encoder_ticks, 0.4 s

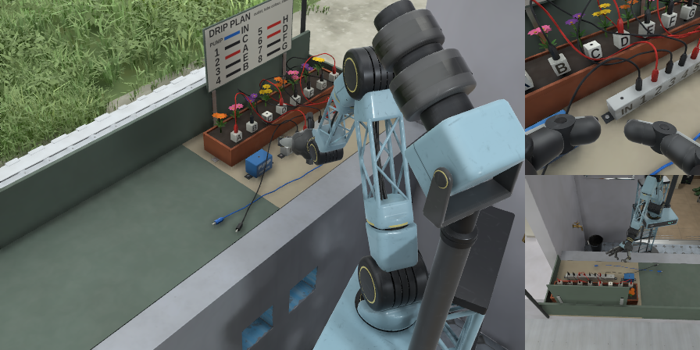R joints 46 25 -1 131 -4 -36 102, 561 -517 1056, 62 -61 -49, -75 -65 -14, 22, tips 0 -24 158, 30 124 157, 0 22 160, -30 124 157. Torso joints 517. Camera -88 957 2276, 36 -67 -65, -88 -47 0
2571,2329,2039,3535,2005,1639,3205,22,0,-24,158,30,124,157,0,22,160,-30,124,157,517

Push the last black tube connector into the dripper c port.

2557,2228,2128,3538,2059,1970,3326,21,0,-24,158,30,124,157,0,22,160,-30,124,158,517
